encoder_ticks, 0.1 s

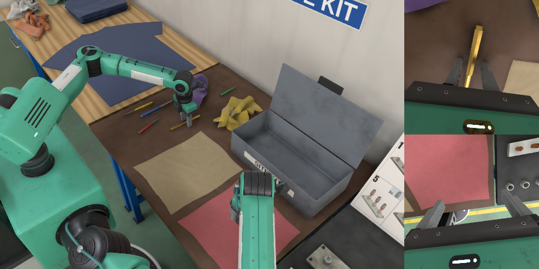R joints 118 79 -103 125 -78 99 -134, 426 -391 155, 0 0 -100, 0 -100 0, 110. L joints 93 38 -100 91 91 -82 50, 641 199 16, 1 1 -100, -6 -100 -1, 36. Torso joints 505. Base. Camera 49 -682 1012, 43 56 -71, 78 -62 -2
3391,2950,873,3470,1165,3170,524,110,3102,2477,915,3082,3085,1118,2614,36,505,0,0,2048

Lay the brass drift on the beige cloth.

3391,2950,873,3470,1165,3170,524,110,3099,2477,914,3082,3082,1120,2614,36,505,0,0,2048
